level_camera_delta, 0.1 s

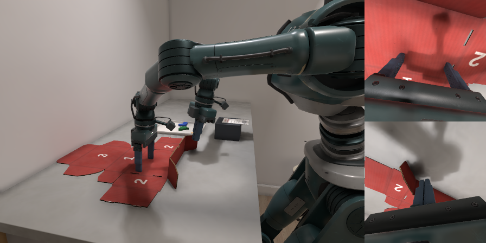R 51 291 840, -20 98 0, 50 10 -86, 0. L -126 347 749, -4 100 1, -25 0 -97, 92. Base. Camera 362, 0 27 96, 100 0 0

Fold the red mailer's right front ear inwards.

R502516508494541492499 L504519498500501499501
